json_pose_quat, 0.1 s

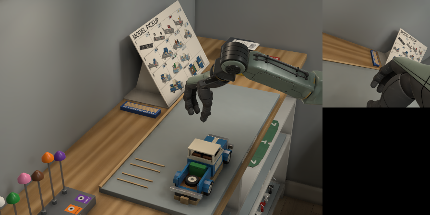R 515 219 147, 3 -1 -100, 92 -40 3, 29, tips 19 31 149, 31 80 150, 8 79 150, -13 48 79. Camera -189 1365 937, 51 -70 -50, -81 -59 -2
{"arm": {"position": [0.515, 0.219, 0.147], "rotation": [0.012, 0.836, 0.549, 0.010], "gripper": 0.029, "thumb": [0.019, 0.031, 0.149], "index": [0.031, 0.080, 0.150], "middle": [0.008, 0.079, 0.150], "ring": [-0.013, 0.048, 0.079]}}

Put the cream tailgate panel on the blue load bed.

{"arm": {"position": [0.539, 0.169, 0.138], "rotation": [0.021, 0.870, 0.493, 0.010], "gripper": 0.022, "thumb": [0.019, 0.034, 0.149], "index": [0.031, 0.075, 0.150], "middle": [0.008, 0.075, 0.150]}}
